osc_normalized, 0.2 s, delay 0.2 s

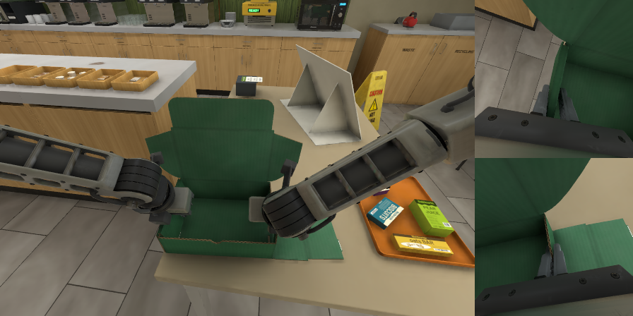R 431 -82 818, 60 -2 -80, -4 -100 0, 2. L 427 149 811, 37 -4 -93, -5 -100 2, 20. Base. Head 0 40. Camera 123 0 1240, 77 0 -64, 0 -100 0

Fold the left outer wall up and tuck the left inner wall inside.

[0.000, 0.000, 0.000, 0.000, 0.000, 0.000, 1.00, 0.000, 0.000, 0.000, -0.003, 0.000, 0.002, 0.84, 0.000, 0.000, 0.000, 0.000, 0.000]
